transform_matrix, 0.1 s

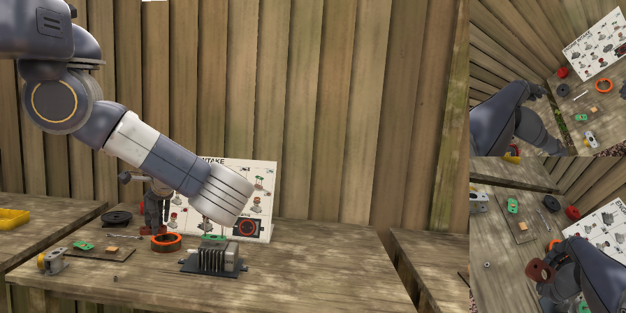R 464 -199 140, -1 0 -100, 82 57 -1, 31, tips 15 21 125, 21 68 125, 4 68 125, -13 67 122, -28 65 109. L 427 29 522, 0 0 -100, -100 0 0, 96, tips 15 12 123, 21 -106 124, 4 -106 125, -13 -107 122, -28 -104 102. Base. Camera -464 -588 533, 97 17 -18, 18 -98 3
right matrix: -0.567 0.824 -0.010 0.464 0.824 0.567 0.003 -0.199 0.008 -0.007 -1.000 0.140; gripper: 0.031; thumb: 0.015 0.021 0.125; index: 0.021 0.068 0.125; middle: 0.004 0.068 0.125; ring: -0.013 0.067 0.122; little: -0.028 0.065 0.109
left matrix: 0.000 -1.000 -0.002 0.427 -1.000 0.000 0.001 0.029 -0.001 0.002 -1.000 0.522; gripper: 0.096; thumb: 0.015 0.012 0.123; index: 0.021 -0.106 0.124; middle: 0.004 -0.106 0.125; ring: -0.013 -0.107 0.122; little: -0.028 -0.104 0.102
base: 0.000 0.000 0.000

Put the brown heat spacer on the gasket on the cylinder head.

right matrix: -0.473 0.881 -0.005 0.485 0.881 0.473 -0.002 -0.229 0.001 -0.006 -1.000 0.179; gripper: 0.017; thumb: 0.013 0.037 0.122; index: 0.021 0.060 0.123; middle: 0.004 0.065 0.124; ring: -0.012 0.064 0.121; little: -0.028 0.066 0.109
